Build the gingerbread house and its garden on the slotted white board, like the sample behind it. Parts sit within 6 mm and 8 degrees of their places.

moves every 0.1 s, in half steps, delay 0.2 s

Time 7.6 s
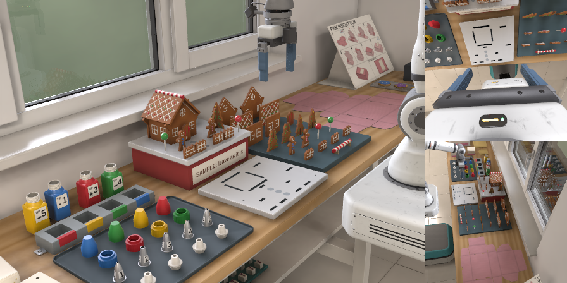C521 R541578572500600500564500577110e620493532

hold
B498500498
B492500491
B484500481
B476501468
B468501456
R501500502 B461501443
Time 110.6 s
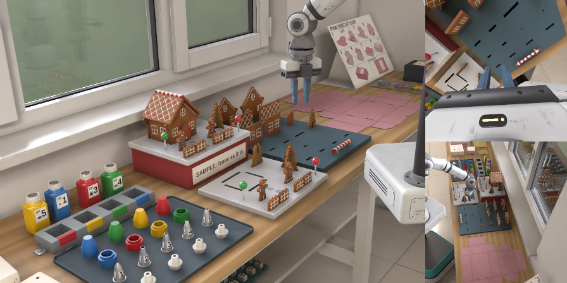C521 R565612622500600499598500518024e628499582

R524508569502540499500
R525510571500540500500
R526512572500540500500
R526514572502540499500
R525516575502540499500
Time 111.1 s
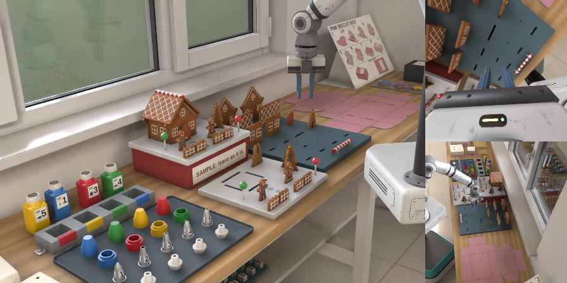C521 R572614640500600499599500483024e627502591

R526520577502540499500
R528526580500538500500
R529534582500538500500
R526540572503534501500
R520546557503528501500
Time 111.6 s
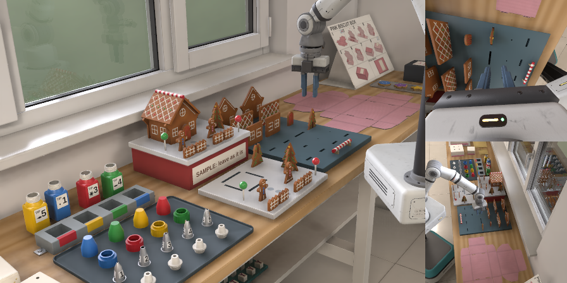C521 R579619659500600499587499450024e625507603

R514542538502518499500
R508538518
R504524507500502500500
R500510500
hold
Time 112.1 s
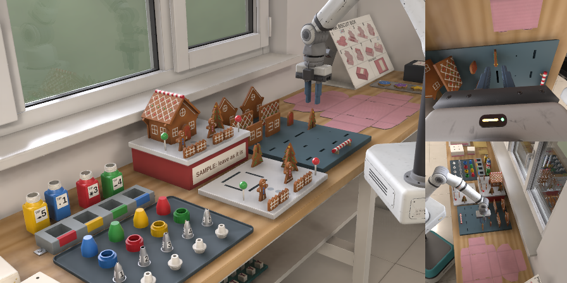C521 R583630670500600499577499436024e623513612

hold
hold
R500510500
R499520498
R499526498
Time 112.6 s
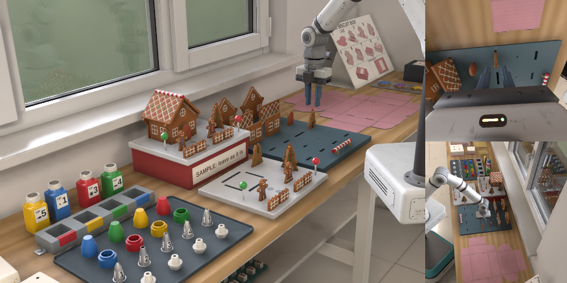C521 R583631670500600500577500436024e623513612

R499524498
R501518497
R502510499
R500504500
hold
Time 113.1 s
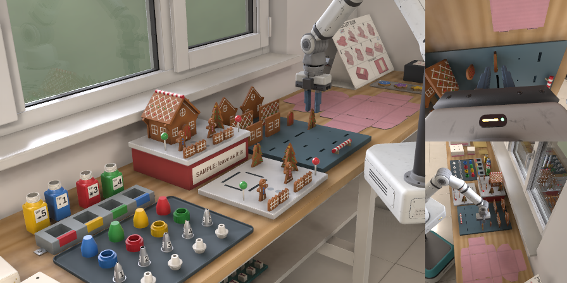C521 R583636670500600499577500436024e621515614

hold
hold
R500498500500500500482
hold
hold
hold
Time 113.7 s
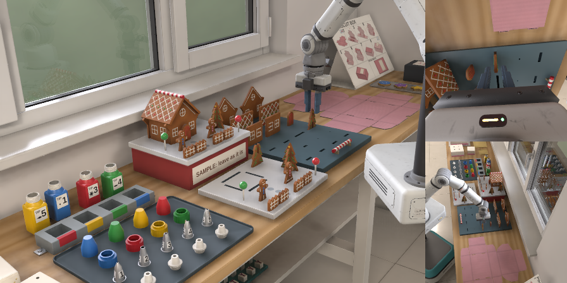C521 R583636670500600499577500436015e621515614

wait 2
R500498500500500500497
R500494500
R500486500
R500478500
R498468496500498500500
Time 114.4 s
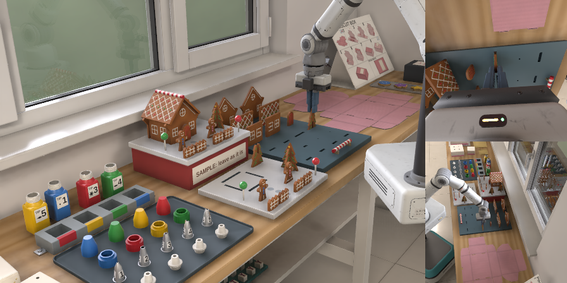C521 R583635670500600499577500436006e622514614

R489446483500488500506
R477428467500476500500
R467430448500466500500
R459446438500462500500
R454462434500460500500
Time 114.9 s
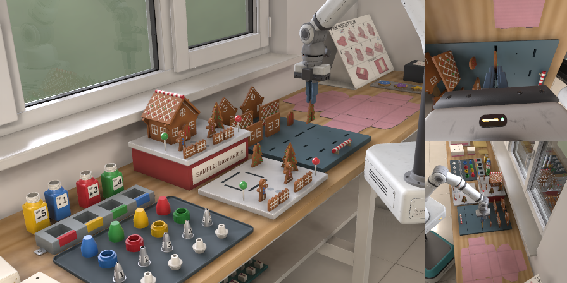C521 R580623666500600500583500445006e624508605

R455472436500460500500
R456480437500460500500
R457486439498460501500
R458488441498460501500
R459488443500460500500
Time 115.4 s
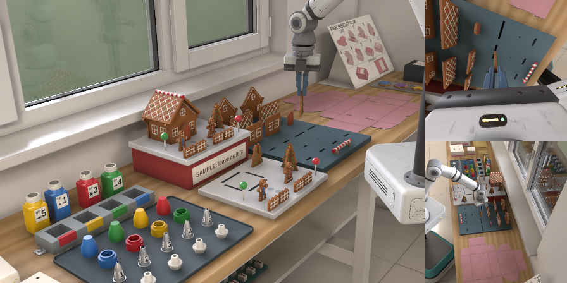C521 R568615650500600500597500477006e623505595

R459490443500460500500
R459494443500460500500
R461494442498460501500
R461494442498460501500
R459494443500460500500
